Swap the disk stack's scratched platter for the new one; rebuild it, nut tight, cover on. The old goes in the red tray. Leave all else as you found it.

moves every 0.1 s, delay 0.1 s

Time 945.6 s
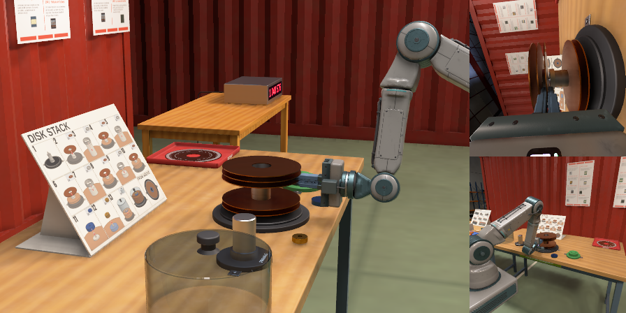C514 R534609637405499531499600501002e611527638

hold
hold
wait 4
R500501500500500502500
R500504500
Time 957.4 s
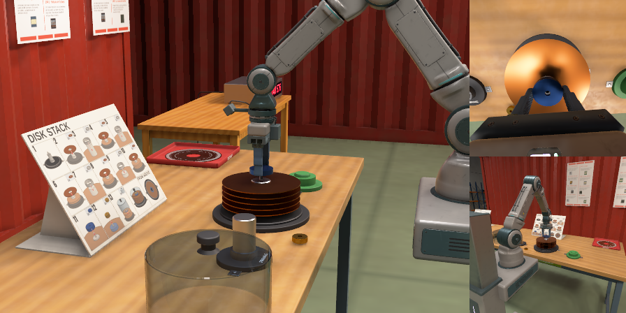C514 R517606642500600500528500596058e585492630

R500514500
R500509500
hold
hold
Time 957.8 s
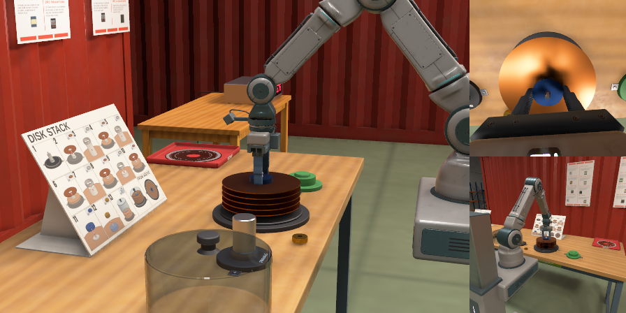C514 R517611642500600500528500596058e582494631

R500500500500500500514
hold
hold
hold
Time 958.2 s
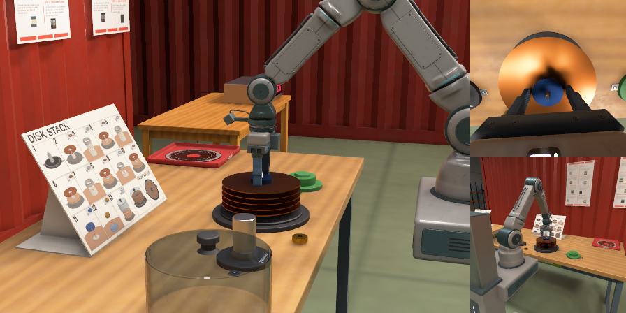C514 R517611642500600500528500596072e582494631

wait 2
R500486500
R501473498500498500500
R504468492500492500500
R508472484500483500500
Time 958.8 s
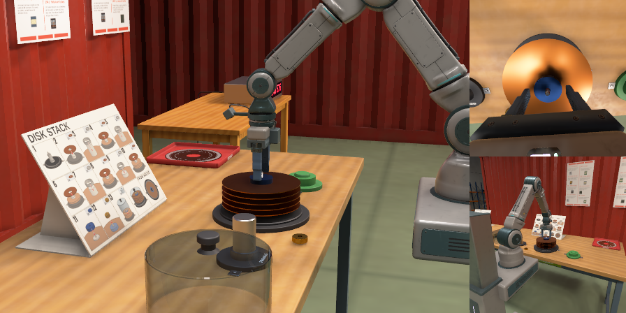C514 R517606642500600500527500596072e585492630

R512479475500473500500
R516485468500466500488
R517489464500462500500
R517492463500462500500
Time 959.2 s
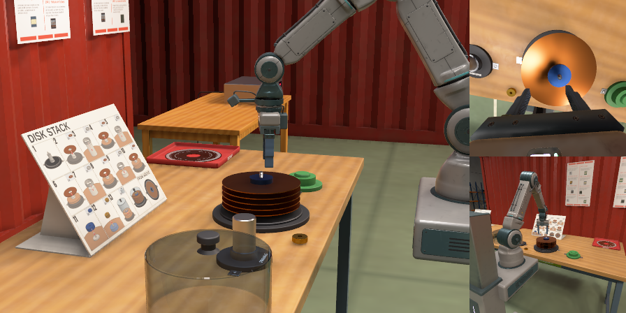C514 R521596633499600500493500600060e593487626

R517497462500462500500e513493495
R518503463500462499500
R518509464500461499500
R517513463500461500500
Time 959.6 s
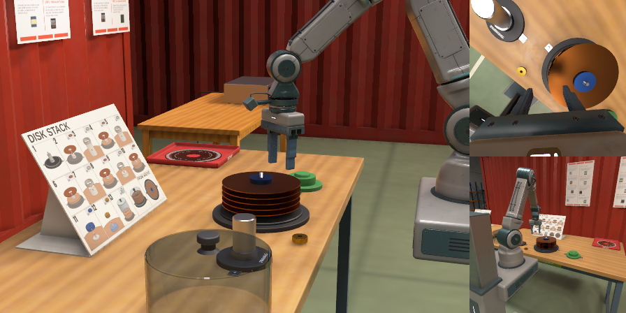C514 R528595617499600500442499582060e599483623

R517518463500462500500
R517523465500464500500
R514532471500470500500
R510540478499478500500
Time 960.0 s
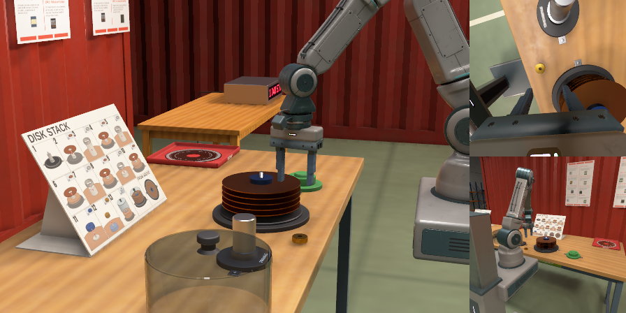C514 R535602602499600501408499540060e597484622

R505541488499488499500
R502536496
R501521500500499500500
hold
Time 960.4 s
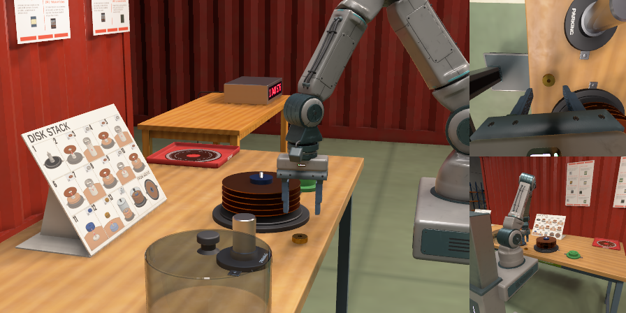C514 R537618596500600500402500520060e585490622

R500500501
hold
R499502500
R498509500
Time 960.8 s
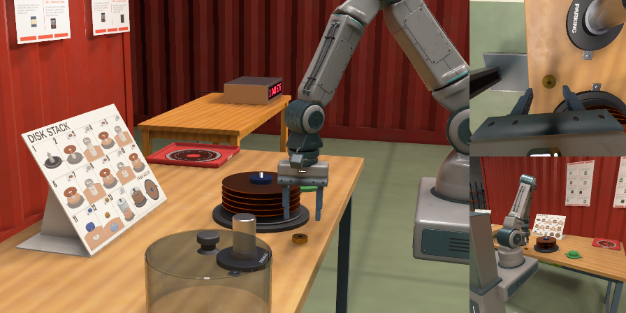C514 R538620596500600500402500519060e584491622

R497517499
R497524499501501500500
R498527500501501501492
R500523500
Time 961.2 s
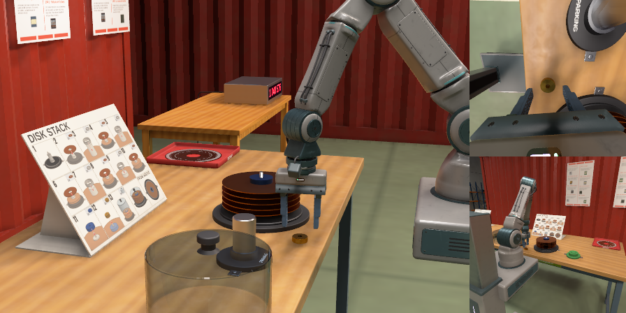C514 R536626596500600500402500520060e579494620

R500517500
R500509500
hold
hold
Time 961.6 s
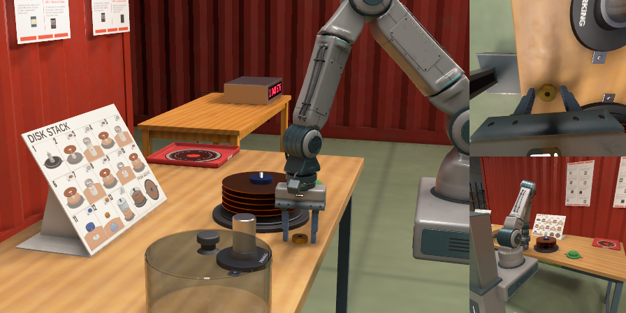C514 R536634596499600501402499520052e573498618

R500500501500500500460
R500500500500500500460
R500500500500500500460
hold
hold
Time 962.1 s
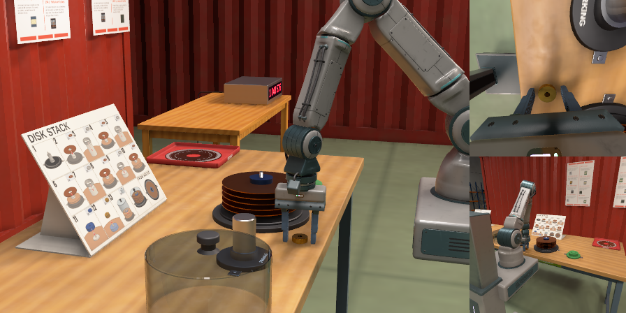C514 R536634596499600501402499520052e573498618

R500500500500500500460
R500500500500500500490
R500500500500500500490
R500500500500500500490
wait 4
R500486500
R500470500
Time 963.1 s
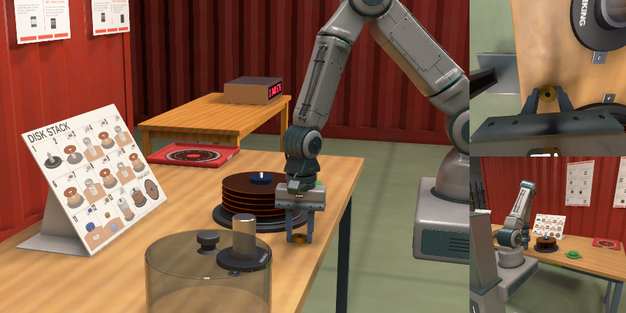C514 R536634596499600501402499520035e573499618

R501453501
R500445502
R497442507500498499500
R493445515500495499500
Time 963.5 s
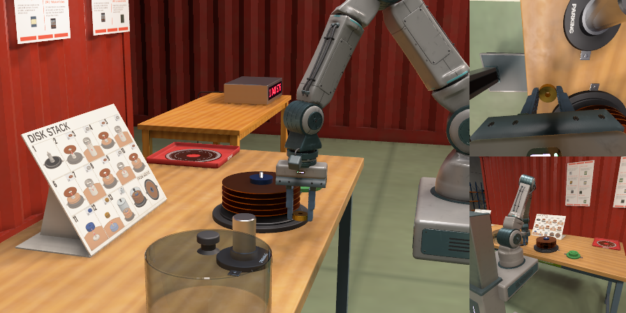C514 R536617596499600501402498520035e586490621

R487453528499492500500
R482463539499488500500
R479475548500484500500
R477484551500480500500
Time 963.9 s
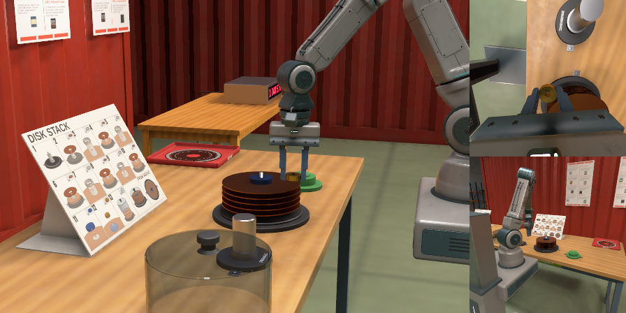C514 R532598607499600500400499509035e598484626

R476495553501475500500
R476504553501470500500
R477511550501469500500
R480515544500471500500
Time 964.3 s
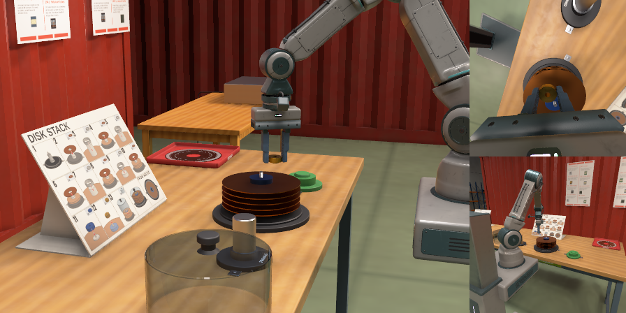C514 R523594628499600500403500475035e596488637

R486518531500478500500
R492519518500487501500
R497513506501494501500
R500505501
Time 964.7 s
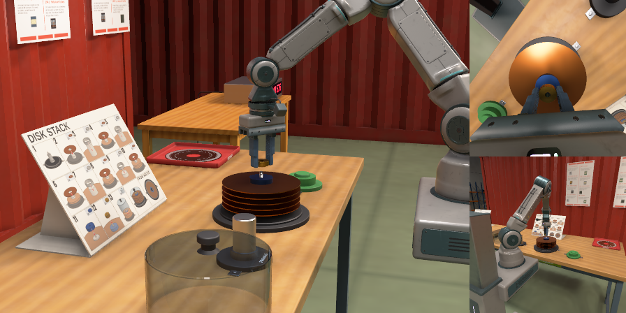C514 R517602642500600500416500446035e591496648

hold
hold
R500502500
R500506500e497505505
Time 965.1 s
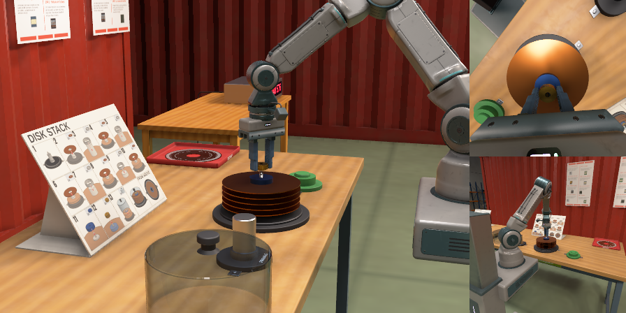C514 R517603643499600501417500445035e591496649

R500508500
R500508501
hold
hold
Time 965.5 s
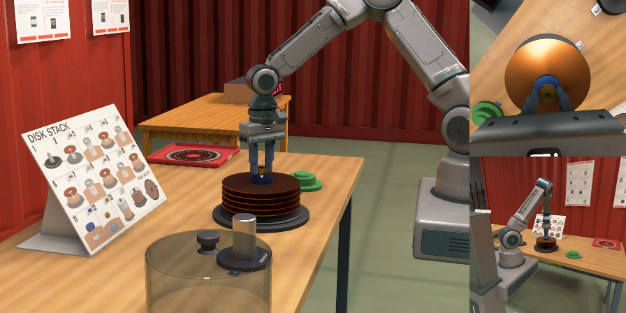C514 R517606642499600501417500445035e590498650

hold
R500500501500515500500
R500500501499532499500
R500499501500547499500
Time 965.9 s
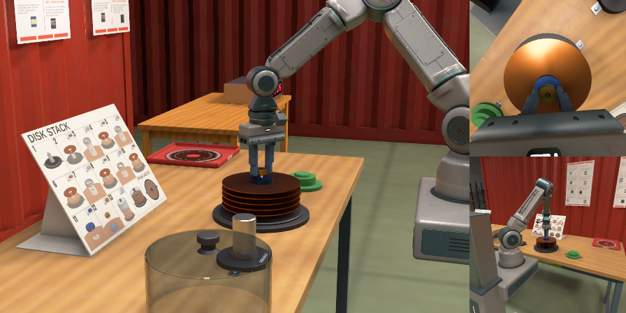C514 R517606642499600500413500450035e589498650

R500499501500554500500
R500499501501559500500
R500499501500560500500
R500499501500559500500
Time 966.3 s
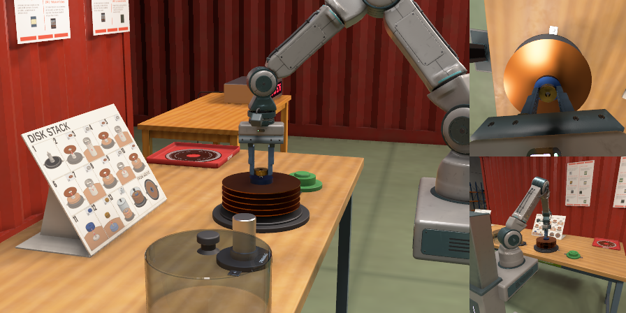C514 R517606642500600500402500521035e587496643

R500499501500559500500
R500499501500559499500
R500499501500559499500
R500499501500559500500
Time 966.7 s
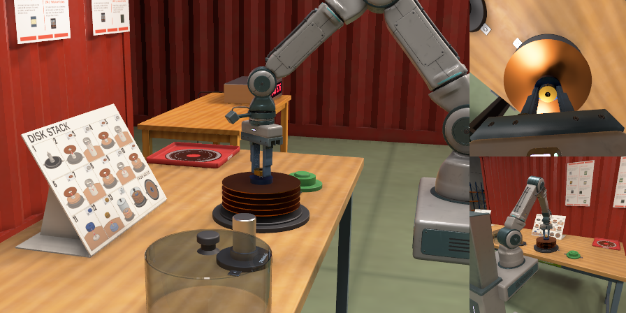C514 R517606642500600500450500587035e586493635

R500499501500559500500
R500499501500559500500
R500499501500559500500
R500499501500559500500
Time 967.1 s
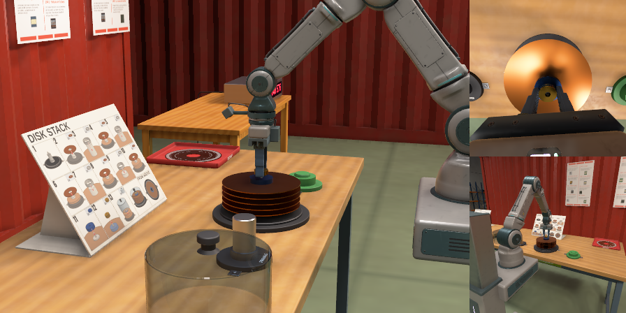C514 R516606642500600500531500595035e584493628

R500499500500559500500
R500499500500560500500
R500499500500560500500
R500499500500559500500e496501487
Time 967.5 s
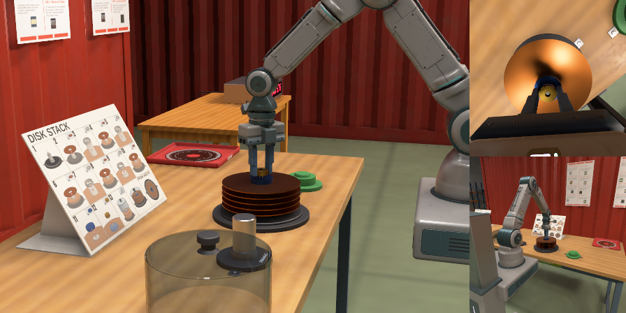C514 R517607642499600500592501540035e582492621

R500499500500558500500
R500499500500559500500
R500499500500559500500
R500499500500559500500
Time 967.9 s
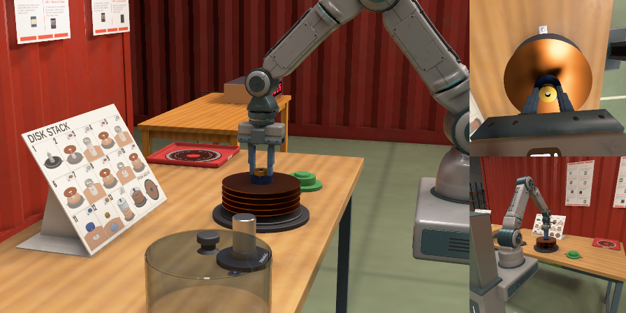C514 R517607642499600500591501459035e580493615

R500499500500559500500
R500499500500559500500
R500499500499558500500
R499499500499551500500
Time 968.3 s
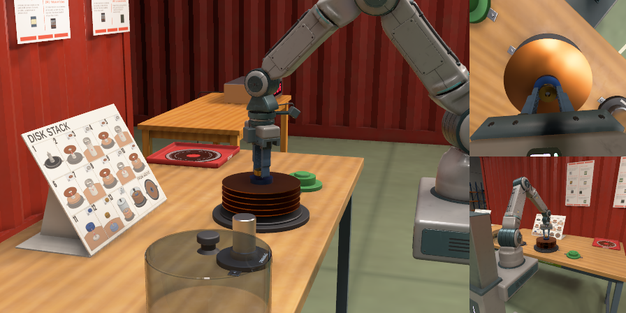C514 R517607642499600500530500405035e578494608

R499499500500541500500
R499499500500524500500
R499499500500509500500
hold
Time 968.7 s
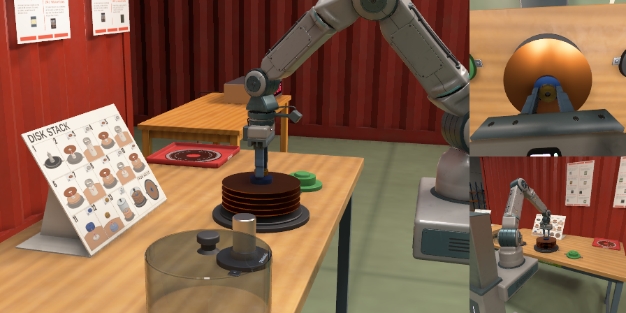C514 R517607642500600500473500404034e576496603

hold
R499499500500500500510
hold
R501500500500499500500
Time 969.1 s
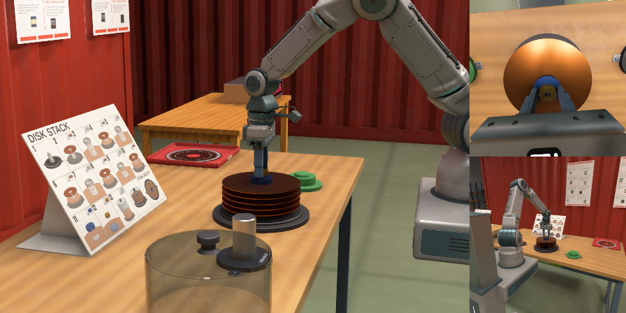C514 R516606642500600500471500404044e576496602

hold
R501500501500492500500
R500500501500478500500
R500500501500462500500
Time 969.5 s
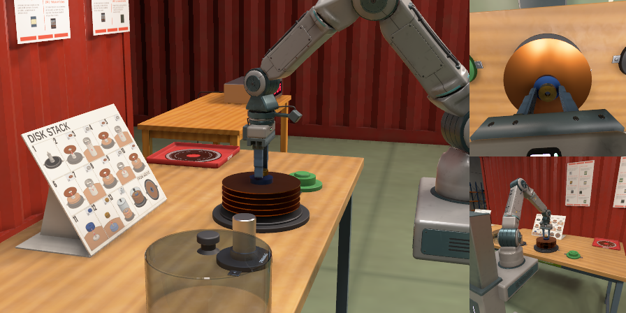C514 R516606642500600500475500403044e576496603

R500500500500449500500
R500500500500443500500
R500500500500441500500
R500500500500441500500
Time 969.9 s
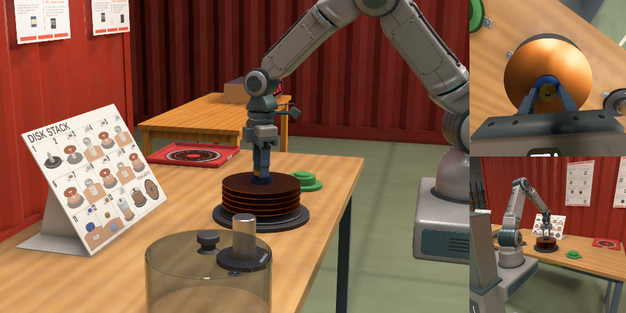C514 R516606642500600500539500408044e578494608

R500500500500441500500
R500500500500441500500
R501500500499441500500
R501499500499441500500
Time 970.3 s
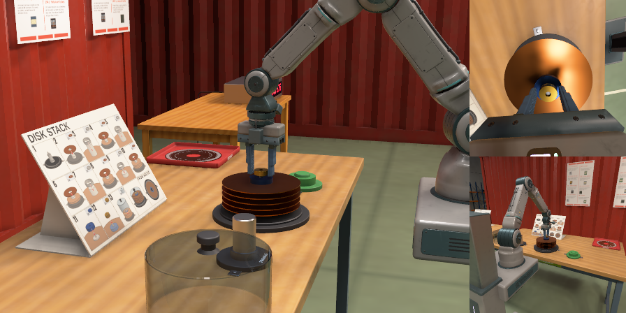C514 R516607642500600500595500468044e580493615

R500499501500441500500
R500500500500441500500
R500500500500441500500e505500520
R500500500500441500500
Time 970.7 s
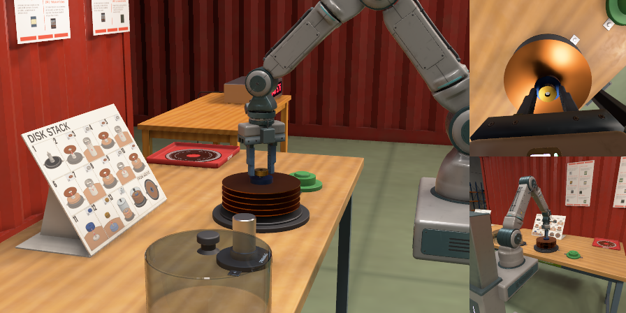C514 R517606642500600500587500549044e582492622

R500500501500441500500
R500500500500441500500
R500500499500441500500
R501500500500441500500
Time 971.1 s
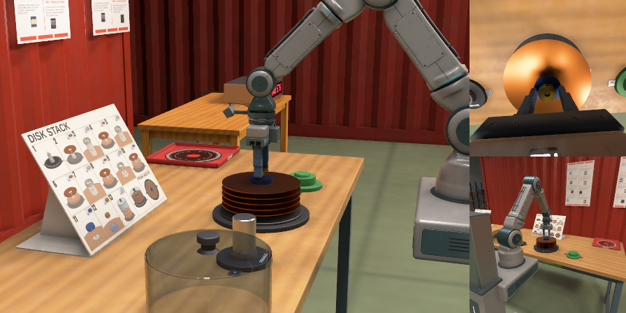C514 R516606643500600500522500598044e584493629

R500500500500441500500
R500500500500441500500
R500500500500441500500
R500500500500441500500
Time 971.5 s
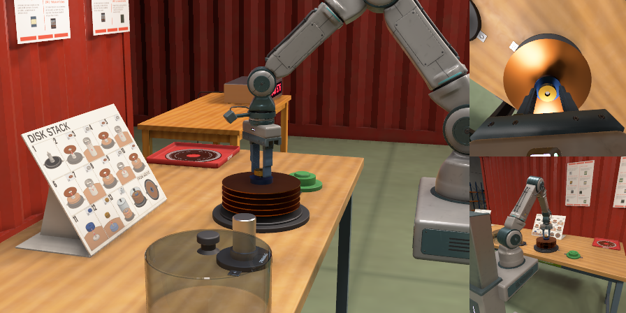C514 R517606642500600500442500581044e586494636

R500500500500441500500
R500500500500442500500
R500500500500442500500
R500500500500445500500
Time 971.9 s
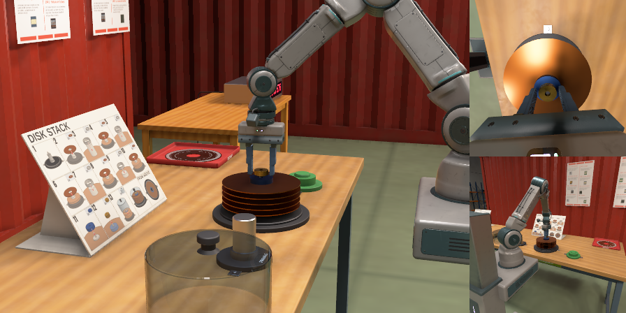C514 R517607642500600500401500511044e587496643

R500500500500453500500
R500500500500468500460
R500500500500484500460
R500500500500495500460
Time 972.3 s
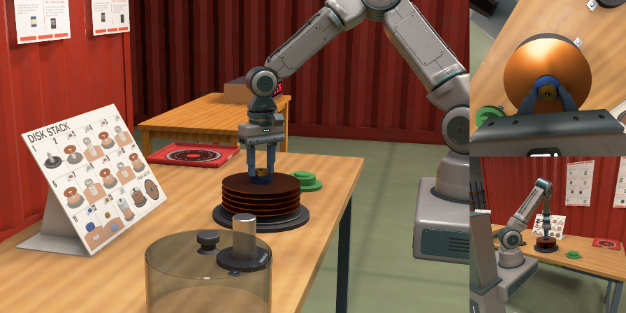C514 R517606643500600501414500448042e589498649

R500500500499500500490
R500500500499509500490
R500500500500523500490
R500501500500539500500
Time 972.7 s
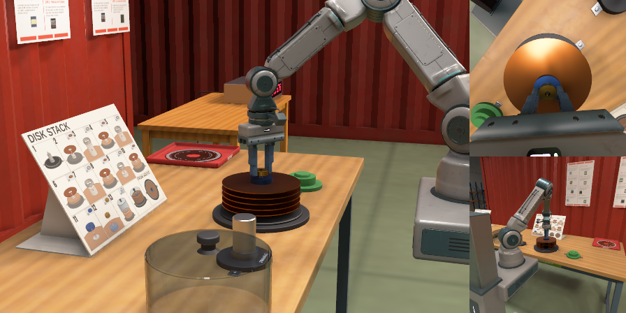C514 R517606643500600500415500448035e589498650

R500501500500550500500
R500501500500557500500
R500501500500559500500
R500501500500559500500e496495484
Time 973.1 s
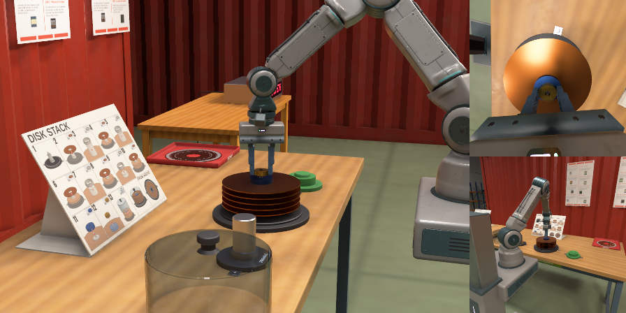C514 R517606643500600500401500510035e587496643

R500501500500559500500
R500501500500559500500
R499501500500559500500
R499500500500559499500
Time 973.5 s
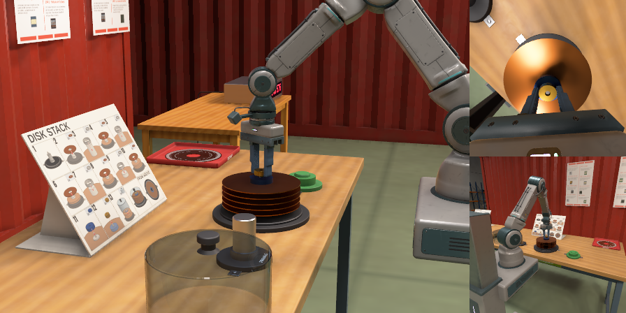C514 R517606642499600500441500581035e586493636

R499500500500559500500
R499500500500559500500
R499500501500559500500
R499500501500559500500
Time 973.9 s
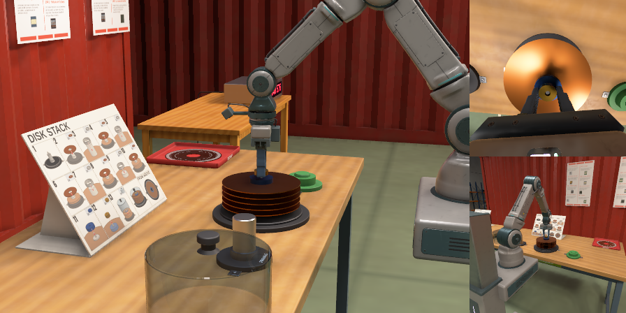C514 R517607642500600500521500598035e584492629

R499500501500559500500
R499500501500559500500
R499500501500559500500
R500500501500559500500
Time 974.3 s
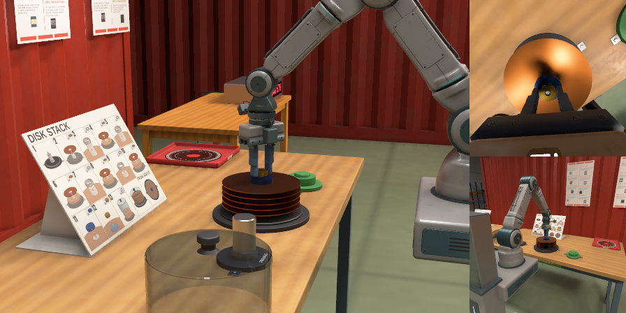C514 R517607642500600500587500550035e582492622

R500501501500559500500
R500501502500560500500e496502487
R500501502500560500500
R500501501500559500500
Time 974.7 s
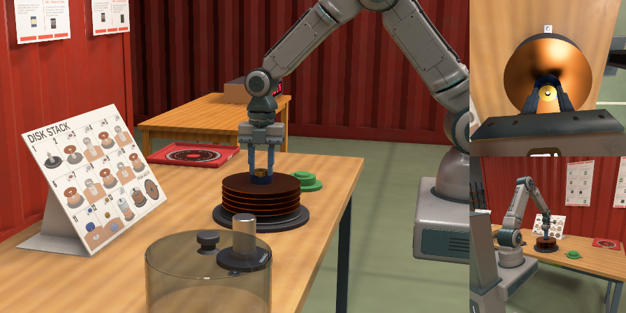C514 R516607642500600500595500469035e580493616

R500501501500559500500
R501501501500559499500
R501501501500559499500
R501501501500555499500
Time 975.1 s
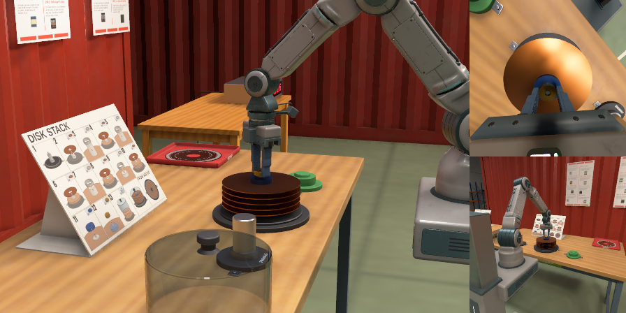C514 R516607642499600500540500408035e578494609

R501501501500547500500
R501500501500532500500
R501500501500516499500
hold
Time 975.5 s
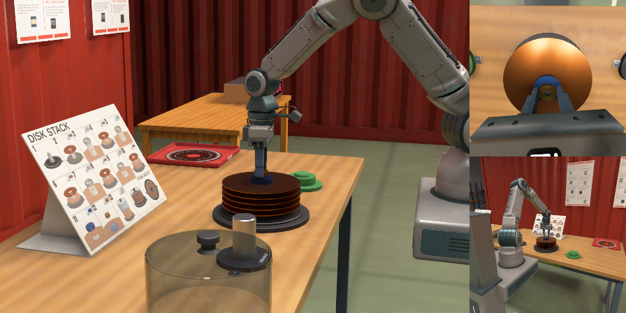C514 R516607642499600500476500403035e576496603

hold
hold
R501500501500499500510
R501500501500499500509
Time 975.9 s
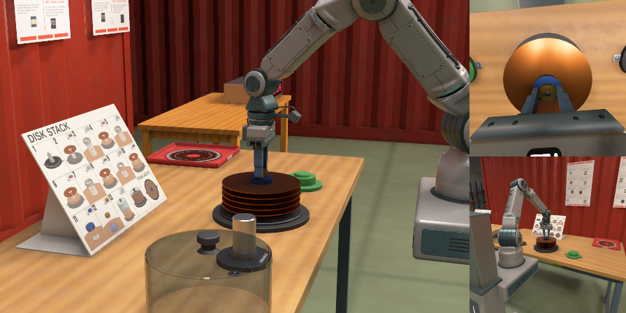C514 R516607642500600500472500404035e576496602

hold
R499500499
R499500499500492500500
R500500499500477500500
